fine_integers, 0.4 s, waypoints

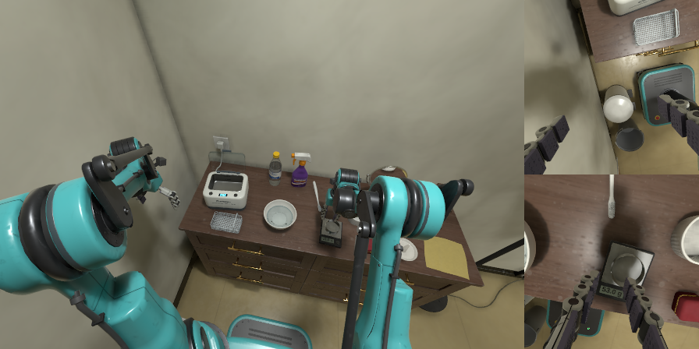R 594 -171 116, 0 1 -100, 0 -100 -1, 36. L 414 452 295, 0 0 -100, 0 -100 0, 116. Camera 52 16 967, 64 13 -76, 19 -98 0
59424,-17070,11599,-31345,-5,-62,3622,41420,45192,29467,31397,-16,-19,11600

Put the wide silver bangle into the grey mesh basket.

59359,-17166,10133,-31379,-3,-51,3622,41413,45235,29470,31411,-10,-8,11599
